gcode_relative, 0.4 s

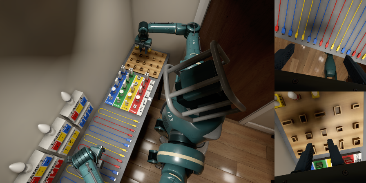R 384 -493 142, 0 0 -100, -99 11 0, 32. L 394 314 234, 0 0 -100, 0 -100 0, 110. Base. Camera 169 322 1045, 16 -46 -87, -96 -27 -4

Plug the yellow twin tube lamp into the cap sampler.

T1 G91 G1 X-18.2 Y-84.2 Z-1.1
